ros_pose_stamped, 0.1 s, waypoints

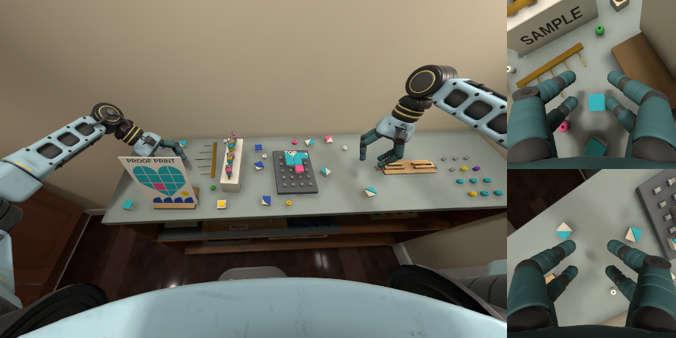R 439 -392 140, -21 13 -97, 52 85 0, 36, tips 19 -26 131, 19 26 131, -19 26 131, -19 -26 131. L 492 246 78, -15 -62 -77, -86 47 -20, 36, tips 19 26 131, 19 -26 131, -19 -26 131, -19 26 131. Base. Head -3 56. Camera 125 -4 572, 55 -3 -83, -5 -100 0
right_pose: {position: {x: 0.4386, y: -0.3916, z: 0.1398}, orientation: {x: -0.269, y: -0.955, z: -0.035, w: 0.121}}
right_gripper: {position: 0.0358}
right_thumb: {thumb_x: 0.0186, thumb_y: -0.0258, thumb_z: 0.1310}
right_index: {index_x: 0.0186, index_y: 0.0262, index_z: 0.1310}
right_middle: {middle_x: -0.0186, middle_y: 0.0262, middle_z: 0.1311}
right_ring: {ring_x: -0.0186, ring_y: -0.0260, ring_z: 0.1313}
left_pose: {position: {x: 0.4919, y: 0.2456, z: 0.0781}, orientation: {x: 0.453, y: -0.825, z: 0.249, w: 0.229}}
left_gripper: {position: 0.0360}
left_thumb: {thumb_x: 0.0186, thumb_y: 0.0262, thumb_z: 0.1311}
left_index: {index_x: 0.0186, index_y: -0.0261, index_z: 0.1311}
left_middle: {middle_x: -0.0186, middle_y: -0.0260, middle_z: 0.1311}
left_ring: {ring_x: -0.0186, ring_y: 0.0260, ring_z: 0.1311}
base: {forward: 0.0000, left: 0.0000, turn_left: 0.000}
head: {pan: -0.050, tilt: 0.980}

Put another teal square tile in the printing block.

right_pose: {position: {x: 0.4383, y: -0.3912, z: 0.1398}, orientation: {x: -0.269, y: -0.955, z: -0.035, w: 0.121}}
right_gripper: {position: 0.0359}
right_index: {index_x: 0.0186, index_y: 0.0263, index_z: 0.1310}
right_middle: {middle_x: -0.0186, middle_y: 0.0256, middle_z: 0.1312}
right_ring: {ring_x: -0.0186, ring_y: -0.0260, ring_z: 0.1314}
left_pose: {position: {x: 0.4911, y: 0.2474, z: 0.0694}, orientation: {x: 0.479, y: -0.805, z: 0.265, w: 0.230}}
left_gripper: {position: 0.0354}
left_thumb: {thumb_x: 0.0186, thumb_y: 0.0260, thumb_z: 0.1314}
left_index: {index_x: 0.0186, index_y: -0.0261, index_z: 0.1315}
left_middle: {middle_x: -0.0186, middle_y: -0.0262, middle_z: 0.1315}
left_ring: {ring_x: -0.0186, ring_y: 0.0261, ring_z: 0.1315}
base: {forward: -0.0001, left: 0.0000, turn_left: 0.000}
